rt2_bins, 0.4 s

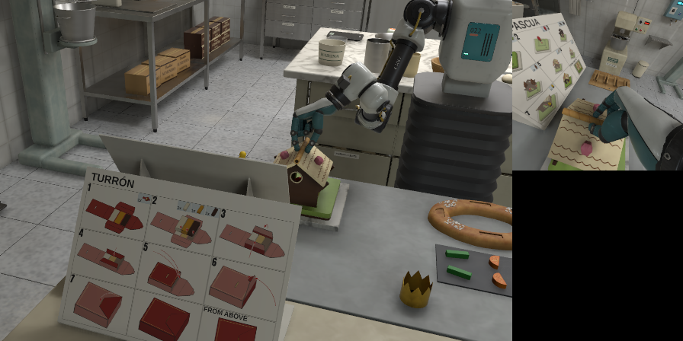R 518 -423 173, 42 -2 -91, -4 -100 0, 5, tips 15 31 124, 16 58 126, 6 45 63, -10 43 56, -22 42 51. Base. Camera 1727 -213 730, -86 -23 -46, -29 96 5

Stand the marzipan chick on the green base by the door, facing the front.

0 128 129 128 128 128 128 214 127 125 128 127 134 128 128 127 133 128 126 134 128 127 132 128 128 128
